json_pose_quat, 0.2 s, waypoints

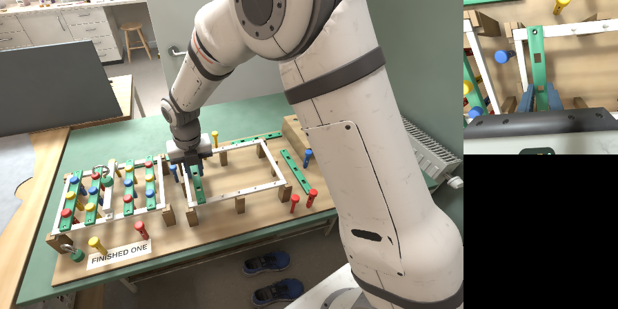R 565 106 106, 1 -1 -100, -24 -97 0, 22. Base. Camera 104 221 632, 63 -33 -70, -49 -87 -3
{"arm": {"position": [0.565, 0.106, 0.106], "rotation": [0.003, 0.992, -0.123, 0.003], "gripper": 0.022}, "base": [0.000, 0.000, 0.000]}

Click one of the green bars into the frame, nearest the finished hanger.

{"arm": {"position": [0.565, 0.106, 0.107], "rotation": [0.003, 0.992, -0.123, 0.002], "gripper": 0.012}}
